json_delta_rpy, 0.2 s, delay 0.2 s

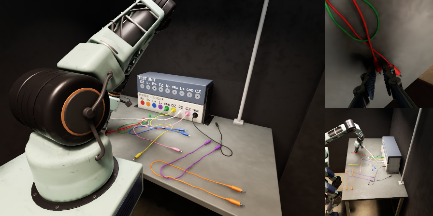R 431 262 24, -20 27 -94, -81 -58 1, 18. Base. Camera -157 -224 444, 88 28 -39, 31 -95 3

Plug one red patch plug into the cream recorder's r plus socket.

{"arm": {"position": {"x": 2.3, "y": -3.1, "z": -0.5}}}
